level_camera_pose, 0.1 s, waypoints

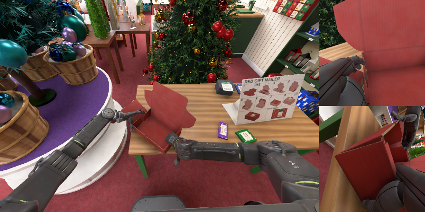R 83 671 309, 30 89 35, -79 2 61, 6, tips 13 29 105, 17 48 104, 3 47 104, -11 46 103, -23 47 92. L -125 632 414, 58 78 -24, -48 8 -87, 81, tips 14 31 88, 19 -111 89, 3 -111 91, -10 -111 88, -26 -105 69. Base. Head -3 49. Camera 689, 0 75 66, 100 0 0
R521668327530589535421502561006t500500500i500500500m500500500r500500500l500500500 L469658354558578476452508413081t500500500i500500500m500500500r500500500l500500500 B500500500 E500500

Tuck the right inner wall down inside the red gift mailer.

R521670327530588538420501560000t501513496i500498499m501498500r501498499 L469660354557578475451507413081t498500501i498500500l500500501
